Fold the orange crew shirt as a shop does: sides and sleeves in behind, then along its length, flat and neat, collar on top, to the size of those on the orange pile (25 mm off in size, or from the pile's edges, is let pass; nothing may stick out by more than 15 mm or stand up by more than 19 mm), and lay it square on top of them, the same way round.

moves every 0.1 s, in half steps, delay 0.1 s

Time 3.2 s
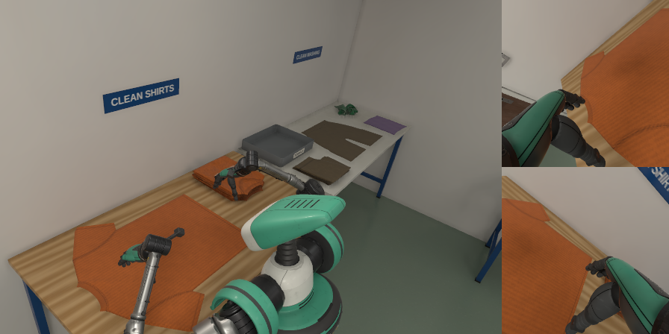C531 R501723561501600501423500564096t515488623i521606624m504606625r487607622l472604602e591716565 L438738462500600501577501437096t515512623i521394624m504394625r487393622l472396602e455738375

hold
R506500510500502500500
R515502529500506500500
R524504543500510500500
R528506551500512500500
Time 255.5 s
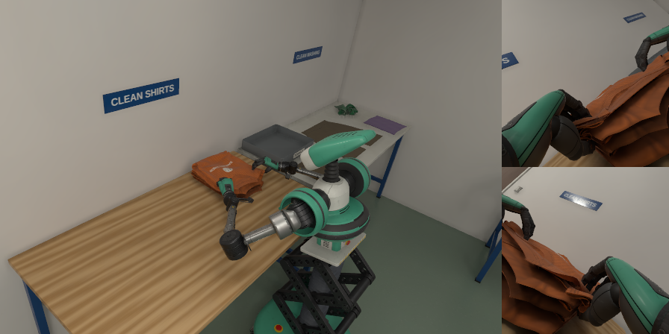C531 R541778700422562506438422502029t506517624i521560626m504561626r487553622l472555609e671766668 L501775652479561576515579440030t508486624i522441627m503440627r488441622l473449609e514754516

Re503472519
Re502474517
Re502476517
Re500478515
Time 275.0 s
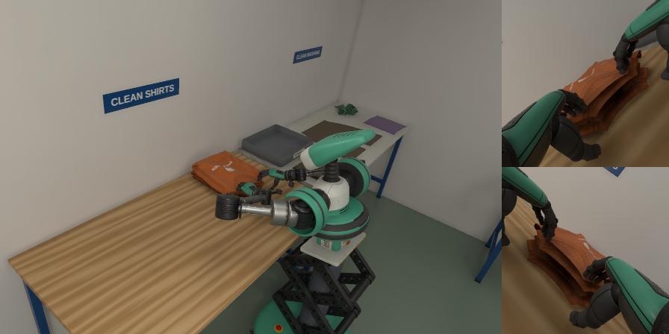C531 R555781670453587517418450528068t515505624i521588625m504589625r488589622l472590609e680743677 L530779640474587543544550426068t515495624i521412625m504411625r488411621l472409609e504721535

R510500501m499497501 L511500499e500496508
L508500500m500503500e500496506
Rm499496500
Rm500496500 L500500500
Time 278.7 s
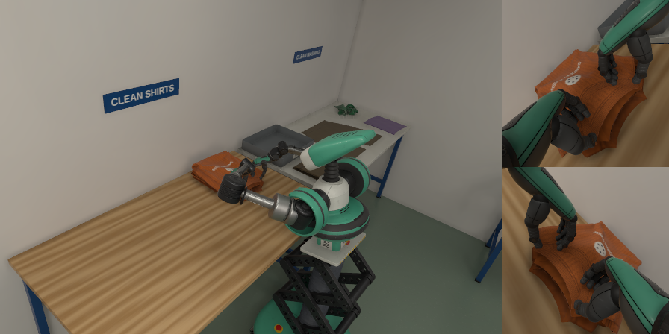C531 R543771674494599489403496523030t516525624i521569626m504569625r488570622l472572609e652743684 L523769651510599509542504409030t515475624i521431625m504429625r488430622l472427609e506704543

R500504500t500505499i500495499m500498500l500499500 L495504497t500494498i500505499m500502499
R502504501t500501500i500499500m500499500 L495504497t500499500i500501500m500501500
R502506501t500504500i500498500 L497504497t500496500i500502500m500502500
R500506500t500509498i500495499m500497499 L498504499t501491498i500504499m500503499
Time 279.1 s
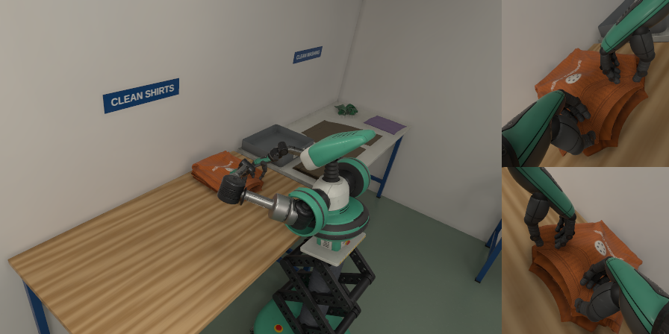C531 R543772674494599489403496523026t516526624i521566625m504568625r488568622l472571609e652743684 L522770651510599508542504409025t515473624i521434625m504432625r488431621l472430609e506705542

R500506500t499500500i500501500m500501500 L498504499t500501500i500498500m500500501
R500504500m500501500e501494502 L500506500m500499501
R500504500 L500506500
R500504500 L500506500
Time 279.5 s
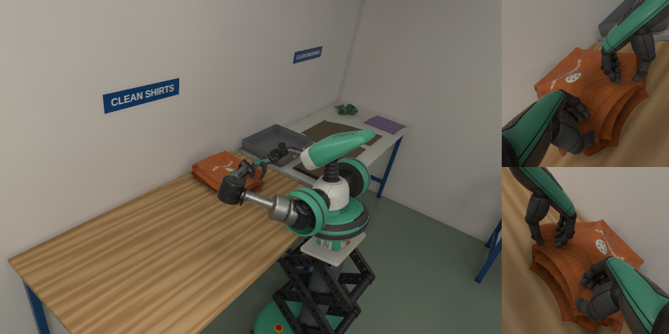C531 R543774674494599489403496523025t515527624i521567625m504568625r488568622l472571609e653743684 L521772651510599509542504409025t515473624i521433625m504432626r488431621l472430609e506706542

L500504500t500501501
R502504501 L501504498
R502504501 L501504498
R500504500 L500504500
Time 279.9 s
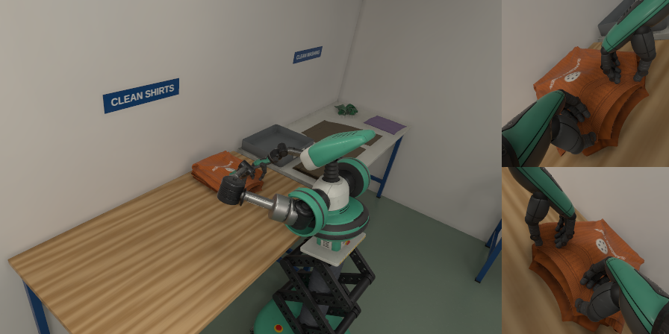C531 R543775674494599489403496523026t515526624i521567625m504568625r488568622l472571609e653743684 L521772651510599509542504409027t515474625i521432625m504432626r488431621l472430609e506706542

L500504500
R500502500 L500504500
Lm500500499
Lr499500500
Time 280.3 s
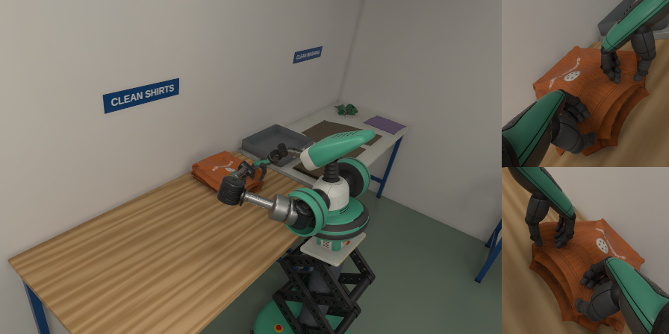C531 R543775674494599489403496523026t515526624i521567625m504568625r488568622l472571609e653743684 L521773651510599509542504409027t515474625i521432625m504432626r488431621l472430609e506707542

hold
Rr499500500
Rm500500501
Rt500502500i500498500m500498500r500497500l500497500 Lt500496500i500502501m500502501r500503500l500503500
R498502499t500504500i500495500m500495500r500494500l500495500 L499502502t500494500i500504501m500504501r500505500l500505500
R494502500l500495500 L498504506t500494500i500505500m500504500l500505500
R491502502t500503500i500495500m500495500r500494500l500495500 L498504506t500494500i500507500m500506500r500505500l500505500
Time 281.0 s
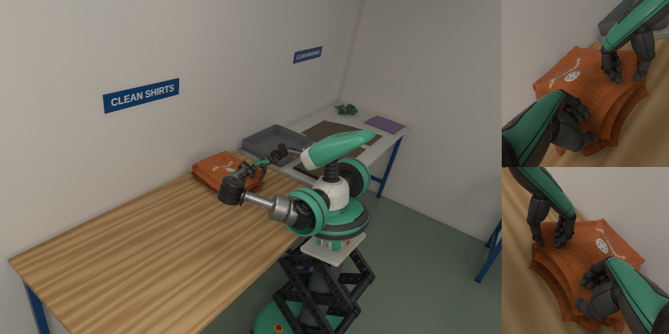C531 R543775674493599489403496523021t515529624i521564625m504565625r487565622l472567609e653743684 L521773651509599509542504409021t515470625i521435626m504434626r487435622l472433609e506707542

R493502502t500503500i500495500m500496500r500494500l500495500 L497504505t500495500i500507500m500505500r500505500l500505500
R494500500t500503500i500495500m500496500r500494500l500495500 L497502505t500495500i500506500m500505500r500505500l500505500
R494500500t500503500i500495500m500496500r500494500l500495500 L497502505t500494500i500507500m500506500r500505500l500505500
R491502502t500504500i500495500m500496500r500494499l500495500 L498504506t500494500i500507500m500505500r500505500l500505500
